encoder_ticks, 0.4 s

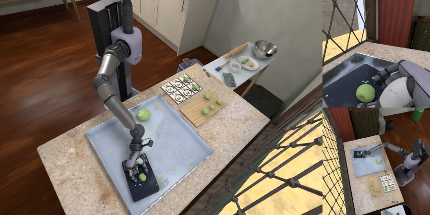R joints 112 65 43 61 49 45 -33, 590 -615 56, 73 -19 -65, -25 -97 0, 32, tips 12 8 105, 13 70 105, 5 36 62, -8 34 56. Torso joints 597. Base. Camera 701 -772 863, -24 54 -81, 85 52 10
3324,2782,2539,2738,2603,2563,1671,32,12,8,105,13,70,105,5,36,62,-8,34,56,597,0,0,2048

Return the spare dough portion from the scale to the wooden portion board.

3284,2749,2542,2683,2630,2534,1672,12,12,23,105,13,58,105,5,37,62,-8,34,55,597,0,0,2048
